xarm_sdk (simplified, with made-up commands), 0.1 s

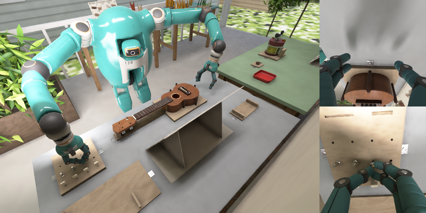R 535 -468 48, 0 0 -100, -8 100 0, 0, tips 0 -6 145, 12 10 147, -12 3 144. L 427 344 56, 1 -28 -96, 100 5 -1, 89, tips 0 54 145, 12 -53 147, -12 -53 147. Base. Camera 995 -347 646, -63 38 -68, 54 84 -3
right.set_servo_cartesian([534.8, -467.6, 48.0, -179.9, -0.1, -175.4])
right.set_gripper_position(0)
right.move_thumb(0.0, -6.0, 144.6)
right.move_index(11.5, 10.1, 147.0)
right.move_middle(-11.5, 2.8, 143.9)
left.set_servo_cartesian([426.7, 343.8, 56.3, -179.5, 16.5, 93.0])
left.set_gripper_position(603)
left.move_thumb(0.0, 53.8, 145.3)
left.move_index(11.5, -52.9, 146.7)
left.move_middle(-11.5, -52.6, 146.6)
base.move(0.0, 0.0, 0.0)

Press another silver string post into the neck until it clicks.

right.set_servo_cartesian([532.4, -461.8, 63.0, -180.0, 0.0, -175.3])
right.move_thumb(0.0, 4.3, 139.5)
right.move_index(11.5, -2.1, 141.8)
right.move_middle(-11.5, -0.7, 142.2)
left.set_servo_cartesian([426.8, 343.7, 56.3, -179.5, 16.5, 93.0])
left.set_gripper_position(602)
left.move_index(11.5, -52.9, 146.9)
left.move_middle(-11.5, -53.0, 146.8)
base.move(0.0, -0.1, 0.0)
